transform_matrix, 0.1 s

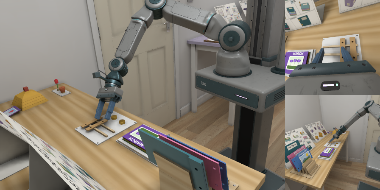R 644 -161 58, 63 38 -67, 28 -92 -26, 56. Base. Camera 939 646 515, -47 -78 -41, -83 55 -9
matrix: 0.719 0.283 0.635 0.644 0.028 -0.925 0.380 -0.161 0.694 -0.255 -0.673 0.058; gripper: 0.056
base: 0.000 0.000 0.000

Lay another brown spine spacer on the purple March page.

matrix: 0.624 0.223 0.749 0.646 0.070 -0.970 0.231 -0.178 0.778 -0.092 -0.621 0.054
